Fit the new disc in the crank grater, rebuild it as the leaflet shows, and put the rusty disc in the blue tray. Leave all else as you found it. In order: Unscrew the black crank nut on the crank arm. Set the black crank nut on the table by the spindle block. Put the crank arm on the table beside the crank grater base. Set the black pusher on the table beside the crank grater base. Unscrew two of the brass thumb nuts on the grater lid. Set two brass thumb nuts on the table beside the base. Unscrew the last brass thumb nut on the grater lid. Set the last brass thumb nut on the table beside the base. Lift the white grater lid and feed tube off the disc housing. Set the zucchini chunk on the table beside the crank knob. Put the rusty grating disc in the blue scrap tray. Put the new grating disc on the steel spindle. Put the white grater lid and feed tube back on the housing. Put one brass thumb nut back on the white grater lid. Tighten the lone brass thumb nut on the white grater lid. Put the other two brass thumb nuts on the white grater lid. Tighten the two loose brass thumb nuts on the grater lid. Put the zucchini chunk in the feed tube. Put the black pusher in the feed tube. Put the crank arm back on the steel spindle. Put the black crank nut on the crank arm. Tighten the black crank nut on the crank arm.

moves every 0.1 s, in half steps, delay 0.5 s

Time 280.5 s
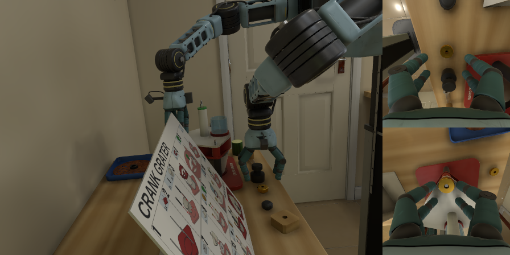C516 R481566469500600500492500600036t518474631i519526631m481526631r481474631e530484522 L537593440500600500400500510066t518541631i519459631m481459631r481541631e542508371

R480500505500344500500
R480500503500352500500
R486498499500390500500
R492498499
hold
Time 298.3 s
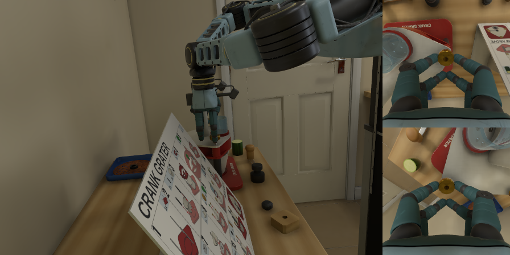C516 R504564496500600500431500428024t519481630i519521631m481506626r481494627e543480555 L502565446500600500494500400023t518519630i519479631m481494627r481506627e537503378

R510500505500548500500e502496502 L504502506500548500500
R516500507500598500500 L507502513500596500500
R523500510500638500500 L511502519500636500500
R528500508500654500500 L515502519500652500500
R530500502500660500500 L521500516500658500500
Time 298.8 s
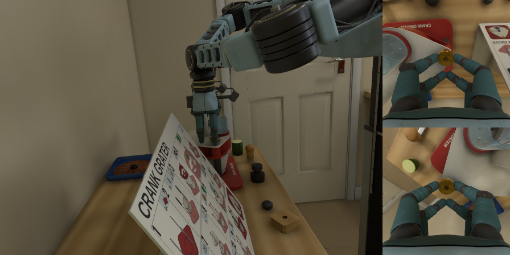C516 R504566496500600500431500428023t519481630i519520631m481506626r481494627e542481555 L502566446500600500494500400023t518519630i519479631m481494627r481506627e537504378

R530500496502662500500e504504506 L523500512500660500500
R529500490500662500500e500500502 L526502506500660500500
R527500486500662498500 L528502502500660500500
R523500482500662498500 L528500496500660500500
R520500477500662498500 L527500490500660500500
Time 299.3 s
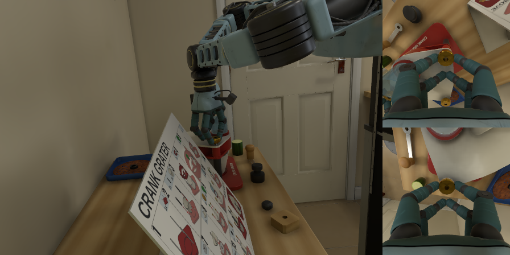C516 R507566497500600500400500501024t519481630i519521631m481506626r481494627e544481557 L504566449500600500424500435023t518519630i519479631m481494627r481506627e536501380

R514500475500662500500 L525502484502660500500
R510500473500662500500 L521502479502660500500
R504502474500662500500e485512479 L518502475502660500500
R498500474500664498500e484508477 L514502473500660500500
R494500475500664498500 L508500472500660500500
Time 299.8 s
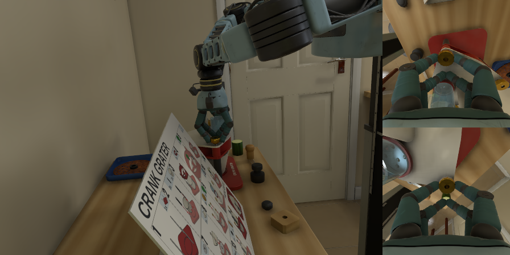C516 R511566495500600500456501590024t519481630i519521631m481506626r481494627e544482557 L509566450500600500407500536023t518519630i519479631m481494627r481506627e535498380

R489500479500664498500 L502502470500660500500
R485500483500662500500i500480492 L496500472500660500500e501478484
R481500487500662500500 L492502473500660500500e501478486
R480502493500662500500 L486502477500660500500
R480500499500664500500 L481502479500660500500
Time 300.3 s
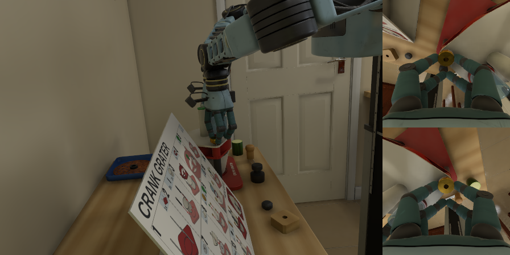C516 R510566490500600500561500580024t519480631i519520631m481506626r481494627e542484554 L512566447500600500487500599023t518519631i519480631m481494627r481506627e535495375

R480500505500664500500e496508494 L479502484500660500500
R481500509500664500500i500482493e498508496 L477502490500660500500
R485500515500662500500e502506502 L476502496500660500500
R489500519500662500500e504506504 L476500500500660500500
R494502522500664500500 L477500506500660502500
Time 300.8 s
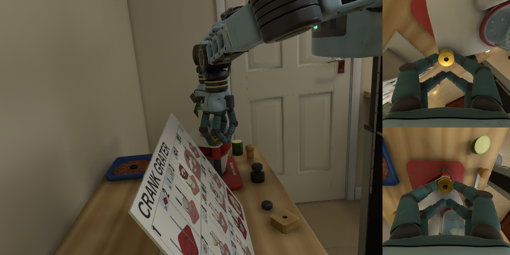C516 R506566489500600500598500482023t519479631i519518630m481506626r481494627e541486552 L510566442500600500581500558023t518520631i519480631m481494627r481506627e536491373

R498500522500656500500 L481500511500652502500
R501500516500614500500 L487502509498612502500
R503500510500566500500
L498502500500526500500
R502500500 L500502498500508500500
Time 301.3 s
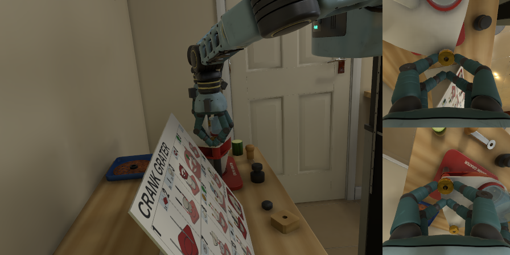C516 R503566492500600500528500404024t518479631i519519630m481506626r481494627e542487553 L505566442500600500589500455023t519520631i519480631m481494627r481506627e535489374

hold
hold
hold
L502498498500500500500
hold
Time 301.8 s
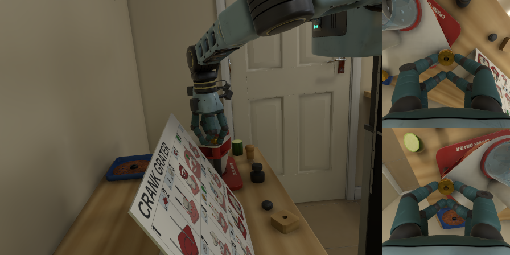C516 R503566494500600500478500402023t518480631i519519631m481506626r481494627e543488555 L503566443500600500558500418023t519520631i519480631m481494627r481506627e534489377

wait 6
Rt500509497i500486495m500496498r500503498 L502500498t500491497i500515494m500504498r500496498
R502500498500498502500t500503500i500496499m500499500r500501500 L502502496500496500500t500497500i500504499m500501500r500499500
R502500498500496502500t500499500i500501500m500502500r500498500 Lt500501500i500499500m500498500r500502500
R502500498500494500500t500497500i500503500m500504500r500496500 L502502496500494500500t500503500i500497500m500496500r500504500
R502500498500490500500t500495500i500505500m500507501r500493501 L502502496500490502500t500506500i500495500m500493501r500507501
R502500496500480500500t500494500i500506500m500512503r500487503 L502502496500478502500t500507500i500494500m500487503r500513503
R503500488500440500500t500498500i500503500m500513503r500487503 L509500493500440500500t500503500i500496500m500487503r500513503
R503498482500398500500m500511503r500489503 L517498489500398500500i500499500m500489503r500511503
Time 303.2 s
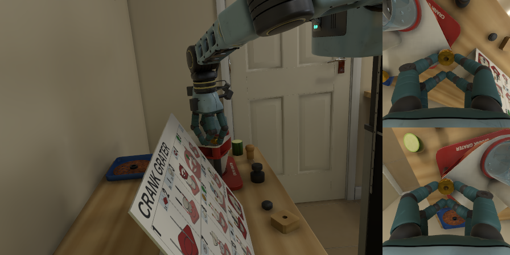C516 R503566494500600500479500402025t518479631i519520631m481507627r481493627e543488555 L503566443500600500558500419025t519520631i519479631m481493627r481507627e534489376

R508498476500362500500m500507502 L523498488500364500500t500499500i500501500m500493502
R510498475500346500500m500504501r500496501 L525498490500348500500r500504501
R516498477500340500500e489490485 L526498496500342500500
R519500481500340500500m500502500e493486491 L526498502500340500500m500498500
R523498488500340500500r500499500 L526498506500338500500r500501500
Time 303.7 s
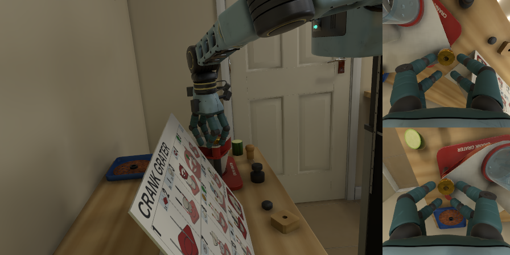C516 R503566493500600500497500400036t519473631i519526631m481520629r481480630e542488554 L504567442500600500572500431038t519527631i519473631m481480630r481520630e534489375

R527498492500338500500 L525500512500338500500
R526498498500338500500 L521500516500338500500
R528498502500338500500 L519500519500340500500
R526500508500340500500 L514498523500340500500
R523498512500338500500e507488513 L508498525500340500500e497512518
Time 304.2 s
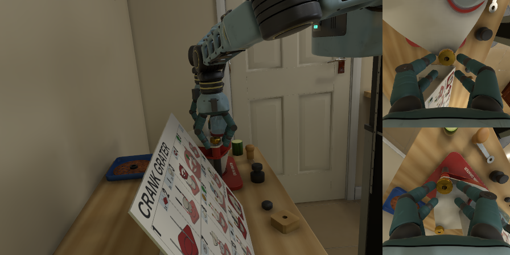C516 R505566489500600500585500447036t519474631i519526631m481525631r481475631e541486552 L508566441500600500597500526036t519526631i519474631m481475631r481525631e536491373

R519498517500338500500e509484515 L502498524500340500500
R517498519500338500500e509482515 L496498524500340500500
R512500523500340500500 L490498521500338500500
R506498525500340500500 L487500519500338500500
R498498524500338500500 L483500515500338500500
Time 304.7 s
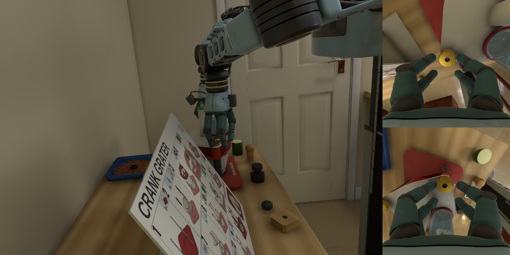C516 R510566489500600500586500551036t519474631i519526631m481526631r481475631e542485554 L512566445500600500522500598036t519526631i519474631m481474631r481525631e536494375

R494498524500338500500 L479500511500340502500
R488500521500338500500 L478500504500340500500
R487500517500338500500e498488500 L478498500500340500500
R481498513500338500500e494490494 L478498494500340500500
R479498509502338500500e493490491 L481498489500340500500
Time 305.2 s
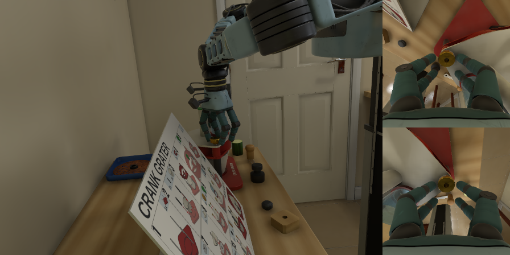C516 R512566493500600500494500600036t519474631i519526631m481526631r481475631e544482557 L510566449501600500423500564036t519526631i519474631m481474631r481525631e535498379

R478498502502338500500e489496489 L483500483500340500500
R476498498500338500500e487500485 L485500479500340500500
R478498492500338500500e487500485 L490500475500338500500
R479498488500348500500e485500483 L494498475500346500500
R487498489500388500500e489500485 L497498482500388500500
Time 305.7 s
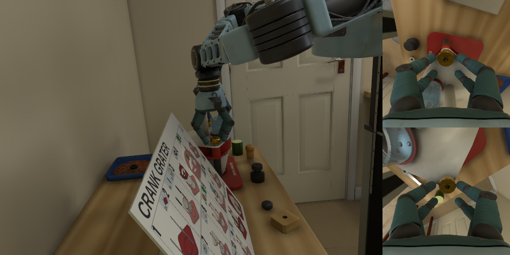C516 R509566497500600500408500540036t519474631i519526631m481526631r481475631e545481558 L505566450500600500408500462036t519526631i519474631m481474631r481525631e536501380

R494498494500434500500e493500491 L501498488498436500500
hold
hold
hold
R502500498
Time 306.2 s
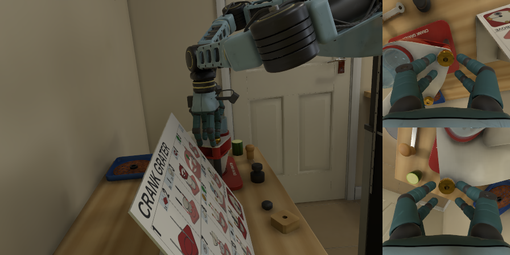C516 R504566496500600500421500439036t519474631i519526631m481526631r481475631e542480555 L502566446500600500490500401036t519526631i519474631m481474631r481525631e537504378

Rt500505500i500490500m500490500r500505500 Lt500490500i500510500m500505500r500495500
hold
Rt500505500i500495500m500496500r500505500 Lt500495500i500505500m500505500
Rt500505500i500501500m500497500r500505500 Lt500501500i500499500m500505500r500495500
Rt500500499r500505500 Lm500505500
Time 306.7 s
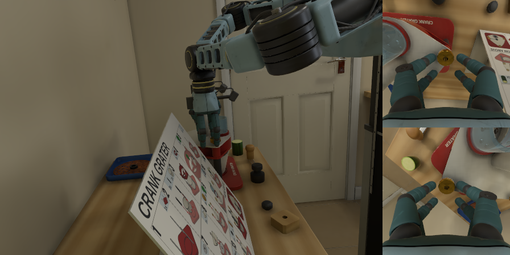C516 R504566496500600500435500424036t519474631i519526631m481526631r481475631e542480555 L502566445500600500508500400036t519526631i519474631m481474631r481525631e538504378

Rt500503499i500492498m500496499r500504499 Lt500498499i500503499m500501500r500499500
Rt500507497i500483495m500489496r500510496 Lt500492498i500511497m500507498r500494498
Rt500512496i500477492m500483493r500516493 Lt500488496i500518494m500513495r500487495
R502498500t500513496 Lt500486495i500522492m500517493r500483493
Rt500513496i500478491m500490496
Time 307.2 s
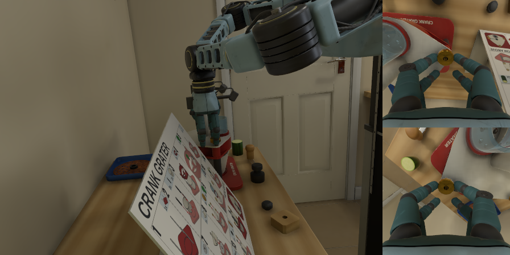C516 R504566496500600500435500424027t519479631i519522632m481518631r481481631e542480554 L502566445500600500508500400027t519521632i519477632m481480631r481519631e538504378

R506498504500528500500 L504498504500526500500t500486495i500523491
R511498509500574500500 L503498512502572500500
R517498511500620500500m500494497 L507498519502618500500
R523498510500648500500e509500513 L511498521500646500500
R528498506500660500500e507500511 L517498521500658500500
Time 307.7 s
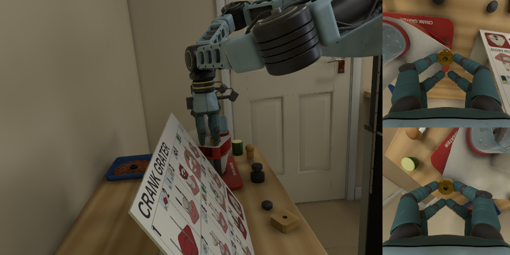C516 R504566496500600500435500424023t519480630i519519631m481505626r481493627e542480554 L502566445500600500508500400023t519518631i519478631m481494627r481507626e538504378

R530498502502664500500e503498508 L521498517500662502500
R530498496502666500500 L527500514500662500500
R529498490500666500500 L530498508500662500500
R527498486500666500500 L530498502500662500500
R523498480500664500500 L530498496500664500500
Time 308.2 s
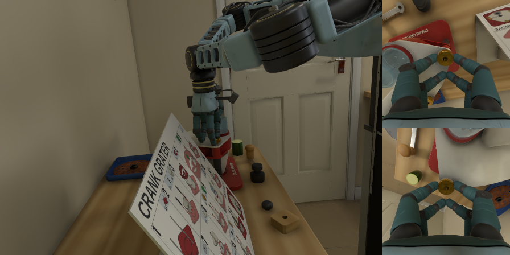C516 R506566497500600500403500475023t519480630i519520631m481505627r481493627e544481557 L503566448500600500451500413023t519518631i519478631m481494627r481506626e536502380

R520498477500664500500e491508487 L529498488500664500500
R516498473500664500500 L527500484500662500500
R510498473500666500500 L524498478500662500500
R504498472500666500500 L520498473500662500500
R498498474500666500500 L514498471500662500500
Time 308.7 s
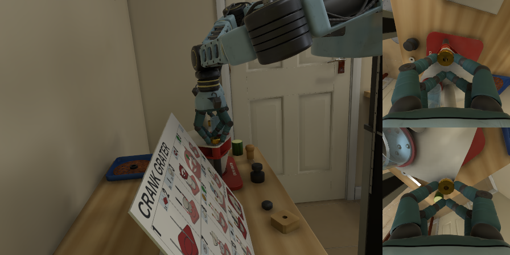C516 R510566496500600500435500576023t519480630i519520631m481505627r481493627e545482557 L507566451500600500400500505023t519518631i519479631m481494627r481506626e535499380

R494498475500666500500e485510479 L508498468500662500500
R490498477500666500500e487510481 L500500468500662500500
R485498481498664500500e489510483 L494500470500662500500
R483498487498664500500e491510485 L488498471500662500500
R480498493500664500500 L484498475500662500500
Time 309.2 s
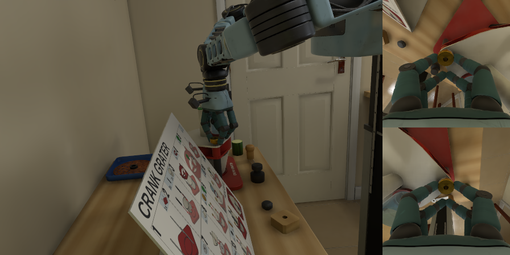C516 R510566491500600500540500592023t519480631i519519631m481505627r481493627e543484555 L511566448500600500460500591023t519518631i519479631m481494627r481506626e535495376

R480498499500666500500 L479498481500662500500
R480498503500666500500 L477500486500662500500
R481498509500666500500 L474500492500664500500
R485500513500666500500e504506504 L474500498502664500500
R489498517500666500500e504504504 L476498502502664500500
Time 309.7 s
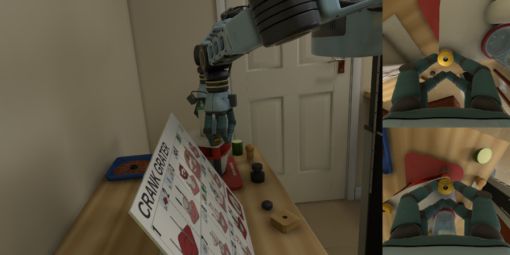C516 R507566489500600500600500505023t519479631i519519631m481505627r481493627e541486552 L511566443501600500563500577023t519518631i519479631m481494627r481506626e536492373

R494498522500666500500e507500511 L477498508502662500500
R499498518500640502500e509504513 L481498511500636502500
R501498512500592502500 L489498507500588502500
L496498504500544502500
hold
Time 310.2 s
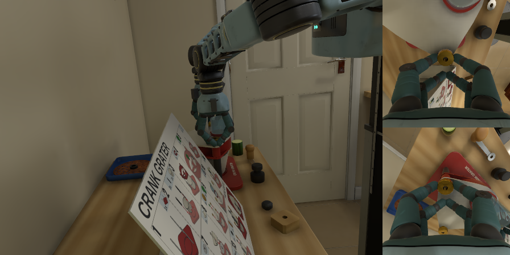C516 R503566491500600500548500412023t519479631i519518631m481505627r481493627e542487553 L506567441501600500597499478023t519518631i519479631m481494627r481506626e535490374

hold
hold
hold
Rt500511497i501485494m500496498r500505498 L502500498500498500500t500489496i500517494m500504498r500496498
R500498500500498500500t500504499i500495498m500498499r500502499 Lt500496499i500506498m500501499r500499499
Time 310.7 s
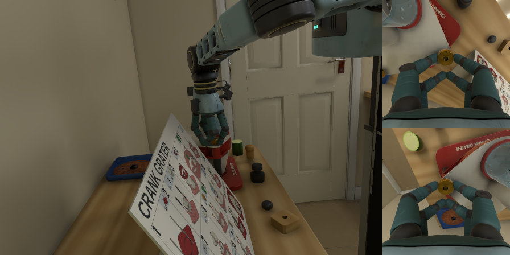C516 R503566494499600500478500403023t519479631i519519631m481505627r481493627e543488555 L503566443500600500559500419023t519518631i519479631m481494627r481506626e534489376

R500498498500496500500t500499500i500501500m500501500r500499500 L502500498500496500500t500501500i500499500m500499500r500501500
R500498498500494500500t500497500i500503500m500503500r500497500 L502498498500494500500t500503500i500497500m500497500r500503500
R500500498500490500500t500495500i500504500m500505500r500495500 L502498498500490500500t500505500i500495500m500495501r500505501
R502500496500478500500t500494500i500506500m500514503r500488503 L504500496500478500500t500507500i500493500m500487503r500512503
R503500490500440500500t500496500i500504500m500515503r500487503 L509500493500440500500t500504500i500497500m500486503r500514503
R505498482500396500500t500501500m500513503r500489503 L517500489500398500500i500501500m500488503r500512503e503496490
R508498476500362500500t500502500m500508502r500493502 L523498490500364500500i500502500m500492502r500508502e505500486
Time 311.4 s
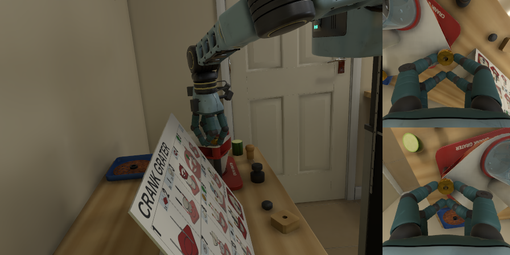C516 R503566494500600500478500402027t519478631i519521631m481506627r481492627e543488555 L503567443500600500559500420026t519520631i519477631m481493627r481508627e534489376

R512498475500346500500r500495501 L525498490500348500500
R516498477500340500500m500503501 L526498496500342500500r500503501
R519498481500340500500 L526498500500340500500
R523498486500338500500e494490494 L526498506500340500500m500499500
R527498492500338500500 L525498512500340500500
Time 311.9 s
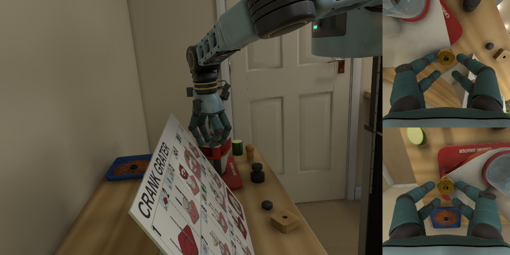C516 R502566492500600500514500401036t519473631i519526631m481522630r481478630e542488553 L505567442500600500584500445037t519526631i519473631m481478630r481522630e535489375

R526498498500338500500 L521500516500340500500
R528498502500338500500 L519500519500340502500
R526498508500338500500 L514500523500340500500
R523498512500338500500e507486513 L508498525500340500500
R519498517500338500500e509486513 L500498524500340500500e497514520
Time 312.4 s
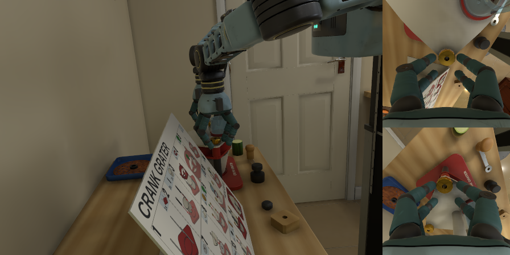C516 R506566488500600500594500465036t519474631i519526631m481525631r481475631e541486552 L509566442500600500588500547036t519526631i519474631m481475631r481525631e536491373

R517500519500338500500e509486515 L496498524500340500500e496514522
R512500523500338500500e511488515 L490498521500340500500e496512524
R506500525500338500500 L487500519500338500500
R500498526500338500500 L483500515500340500500
R494498524500338500500 L481498511500340502500
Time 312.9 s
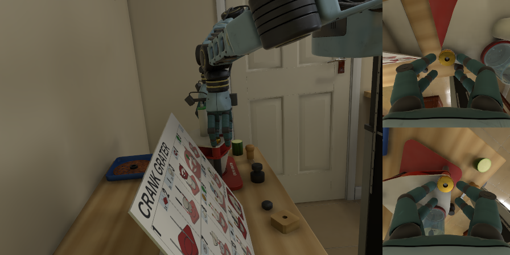C516 R510566489500600500573500568036t519474631i519526631m481526631r481474631e542484554 L512566446501600500500500600036t519526631i519474631m481474631r481526631e535495375

R488498521500338500500 L480498505500340500500
R485498517500338500500e500490502 L478498500500340500500
R481498513500338500500 L476500494500340500500
R479498509500338500500 L479500488500340500500
R478498502500338500500 L481498483500340500500
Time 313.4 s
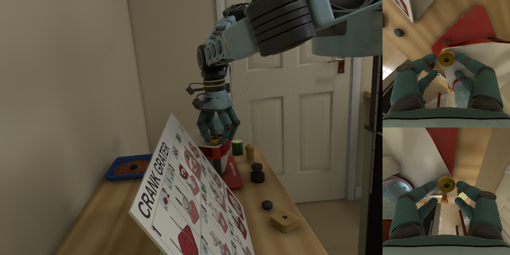C516 R511566494500600500472500596036t519474631i519526631m481526631r481474631e544482557 L509566450501600500411500546036t519526631i519474631m481474631r481526631e535498379

R478498498500338500500 L485498479500340500500
R478498492500338500500e485496483 L490498475498340500500
R481498489500346500500e483496479 L496500476498348500500
R487498489500386502500 L499500482500388500500
L501500488500434502500
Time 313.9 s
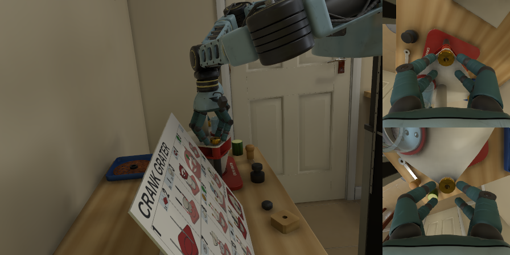C516 R508566497500600500402500519036t519474631i519526631m481526631r481474631e544481557 L504566450500600500418500443036t519526631i519474631m481474631r481526631e536502380

hold
R502498500500492500500
R502498500
hold
hold
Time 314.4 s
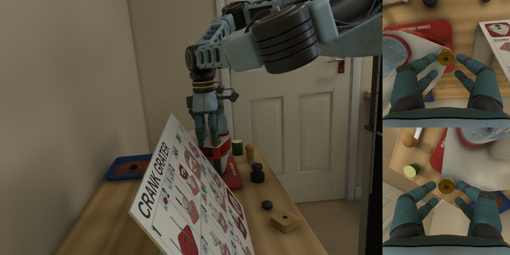C516 R504566496500600500430500429036t519474631i519526631m481526631r481474631e542480555 L502566446500600500501500400036t519526631i519474631m481474631r481526631e538504378

R502500498t500505500i500494500m500495500r500510500 Lt500490500i500506500m500505500r500495500
hold
Rt500505500i500494500m500495500r500504500 Lt500495500i500506500m500505500r500495500
Rt500505500i500494500m500495500r500503500 Lt499500500i500501500m500505500r500495500
Rt500501500i500498499m500499500r500501500 Lm500505500r500495500
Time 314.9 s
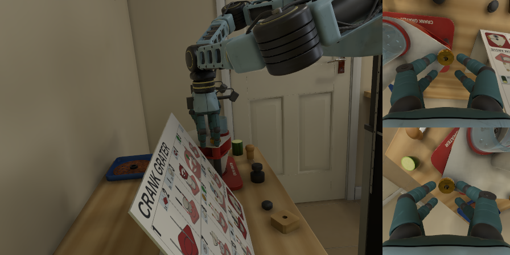C516 R503566496500600500435500424036t519474631i519526631m481526631r481474631e542480555 L502566445499600500509500400036t519526631i519474631m481474631r481526631e538504378

Rt500505498i500491497m500493498r500508498 Lt500496499i500506498m500503499r500497499
Rt500510496i500483493m500486494r500514494 Lt500490497i500514496m500509497r500491497
Rt500513495i500479491m500482492r500518492 Lt500486495i500520493m500515494r500485494
R506498502500526500500i500479492m500487494r500513494 L504498504500526500500t500486495i500522492m500515494r500485494
R512498507500574500500t500513496i500479492m500493497 L503498512500574500500t500485494i500523491r500489495
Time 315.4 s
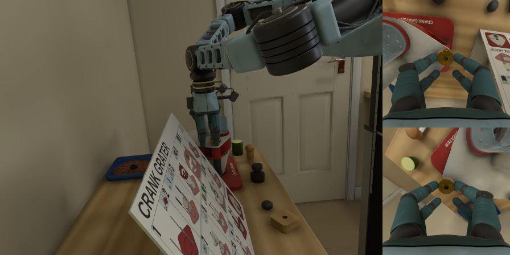C516 R503566496500600500435500424026t519479631i519521632m481519631r481482631e542480554 L502566445499600500508500400027t518520632i519477632m481481631r481519631e538504378

R517498509500620500500r500506498 L507498519500620500500
R523498510500648500500e509500515 L511498521500648500500
R528498506500658500500e507500511 L517498521500658500500t500486495
R528498500502662500500 L521498517500660500500
R528498496502664500500 L525498514500662500500
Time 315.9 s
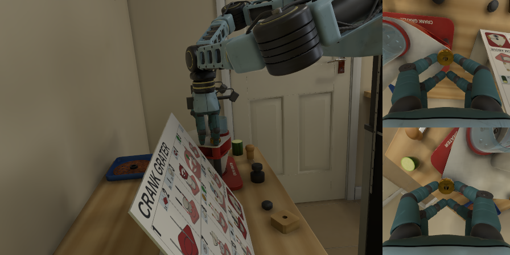C516 R504566496500600500430500428023t519480630i519520631m481507626r481495626e543481555 L502566446499600500503500400023t518518631i519479631m481494627r481506627e537504378

R529498490500664500500 L530498508500662500500
R527498486500664500500 L530498502500662500500
R523498482500664500500e496504496 L530498496500662500500
R520498477500666500500 L529498488498662500500
R514498475500666500500 L527498484500664500500
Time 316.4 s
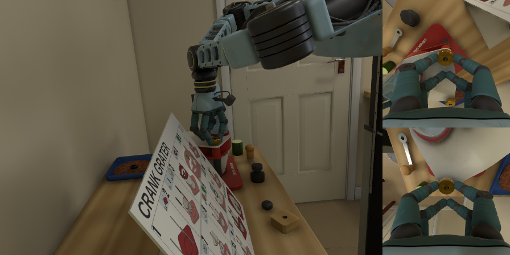C516 R508566497500600500402500519023t519481630i519520631m481508627r481495627e544481557 L504566450500600500418500443023t518518631i519479631m481494627r481506627e536501380

R508498472500664500500 L524498478500664500500
R502498472500664500500 L518498473500662500500
R496498474500664500500e485512479 L512498471500662500500
R492498475500664500500e485508479 L508498470500662500500i499521492
R487498479500664500500e487508481 L500498470500662500500
